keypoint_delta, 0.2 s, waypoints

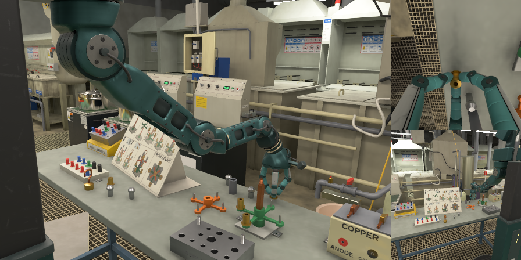R 274 454 987, 0 100 0, -97 0 -25, 13, tips 0 -15 152, 13 8 151, -13 7 151. Base. Camera 491, 0 24 97, 100 -1 0

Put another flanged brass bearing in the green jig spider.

R500473474488500493514500502t500514493i484490489m516491491 B500500500
